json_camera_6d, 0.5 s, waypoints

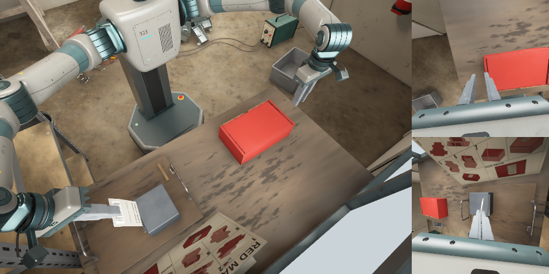R -236 191 564, 43 29 86, -81 55 22, 0. L 346 -139 825, 0 51 86, -84 46 -28, 24. Base. Camera 811, 0 -51 -86
{"right": {"position": [-0.236, 0.191, 0.564], "rotation": [0.402, 0.788, -0.467, -0.808, 0.545, 0.224], "gripper": 0.000}, "left": {"position": [0.346, -0.139, 0.825], "rotation": [0.543, 0.723, -0.427, -0.839, 0.465, -0.281], "gripper": 0.024}, "base": [0.000, 0.000, 0.000]}

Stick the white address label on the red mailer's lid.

{"right": {"position": [-0.096, 0.088, 0.633], "rotation": [-0.058, 0.813, -0.580, -0.805, 0.305, 0.509], "gripper": 0.000}, "left": {"position": [0.346, -0.139, 0.825], "rotation": [0.543, 0.723, -0.427, -0.839, 0.465, -0.282], "gripper": 0.024}, "base": [0.000, 0.000, 0.000]}
